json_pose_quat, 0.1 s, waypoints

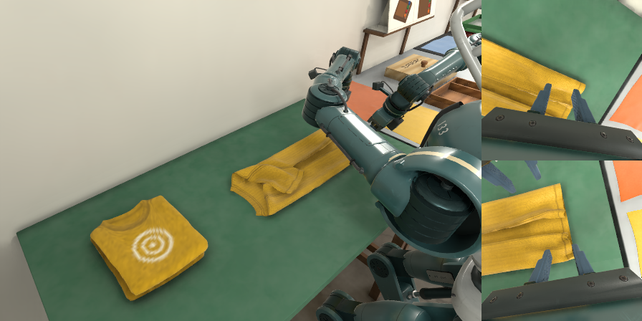R 373 -175 59, 42 0 -91, 2 -100 1, 40. L 511 -134 80, 17 0 -99, 21 -98 4, 40. Base. Camera -35 699 638, 61 -50 -62, -65 -76 -1
{"right": {"position": [0.373, -0.175, 0.059], "rotation": [0.002, 0.977, 0.010, 0.213], "gripper": 0.040}, "left": {"position": [0.511, -0.134, 0.080], "rotation": [0.012, 0.991, 0.108, 0.084], "gripper": 0.040}, "base": [0.000, 0.000, 0.000]}

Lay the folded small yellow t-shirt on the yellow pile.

{"right": {"position": [0.373, -0.174, 0.059], "rotation": [0.000, 0.977, 0.006, 0.214]}, "left": {"position": [0.512, -0.141, 0.078], "rotation": [0.009, 0.993, 0.085, 0.087]}}
